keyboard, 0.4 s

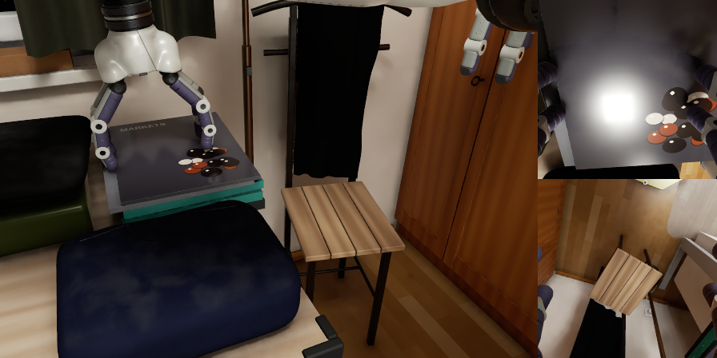R 442 211 777, 0 100 0, -74 0 -67, 202, tips 29 -117 235, 29 116 235, -29 116 235, -29 -116 235. L -229 403 801, 7 100 2, 94 -7 34, 167, tips 29 95 234, 29 -98 234, -29 -97 234, -29 95 234. Camera 1238, 0 52 85, 100 0 0

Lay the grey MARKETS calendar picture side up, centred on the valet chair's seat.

L> d60 w1 x4 index 0 1 0 middle 0 2 1
